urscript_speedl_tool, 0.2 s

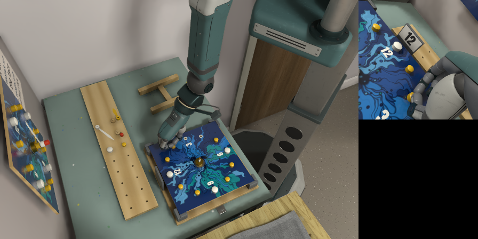R -27 794 490, 0 100 0, -80 0 -60, 0, tips 17 40 107, 19 52 108, 6 44 74. Base. Camera 840, 0 80 60, 100 1 0

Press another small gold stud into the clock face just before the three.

speedl(in_tool([0.000, -0.005, 0.042, 0.00, 0.00, 0.00]), a=5)
rq_move(255)
set_thumb([0.005, 0.001, -0.008])
set_index([0.006, -0.009, -0.009])
set_middle([0.000, -0.001, -0.006])
set_base([0.000, 0.000, 0.00])
